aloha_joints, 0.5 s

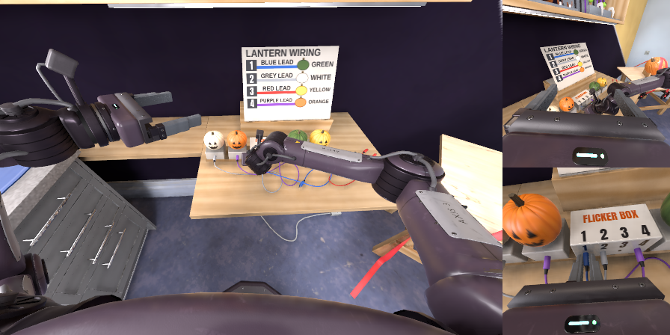R joints 76 19 -90 88 -52 -53 -45, 628 5 51, 73 4 -68, 6 -100 0, 11. L joints 17 50 28 141 -71 0 -87, 452 170 378, 71 -67 -19, -69 -72 -3, 110. Torso joints 680. Base. Camera 133 5 567, 65 2 -76, 4 -100 0
[0.302, 0.865, 0.489, 2.467, -1.234, -0.001, -1.519, 1.00, 1.320, 0.340, -1.578, 1.533, -0.903, -0.932, -0.782, 0.10, 0.680, 0.000, 0.000, 0.000]

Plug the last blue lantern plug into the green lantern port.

[0.302, 0.865, 0.488, 2.465, -1.233, -0.002, -1.519, 1.00, 1.319, 0.342, -1.572, 1.541, -0.915, -0.935, -0.775, 0.23, 0.680, 0.000, 0.000, 0.000]
